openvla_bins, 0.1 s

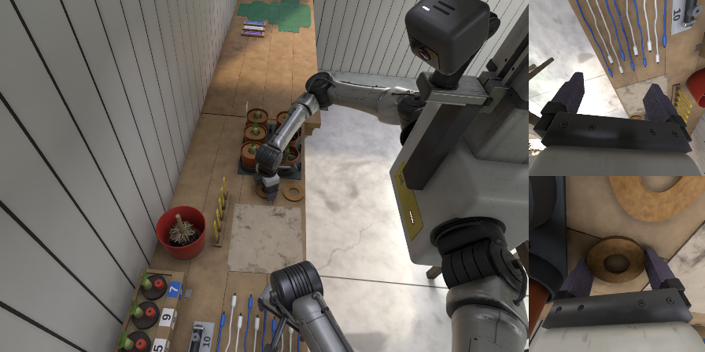R 6 47 1195, -5 65 76, 43 70 -57, 82. L 45 304 674, -6 65 76, -82 -46 33, 94. Base. Camera 956, 6 -65 -76

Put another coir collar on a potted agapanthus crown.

128 125 124 128 128 128 216 128 128 128 128 128 128 254 128 128 128
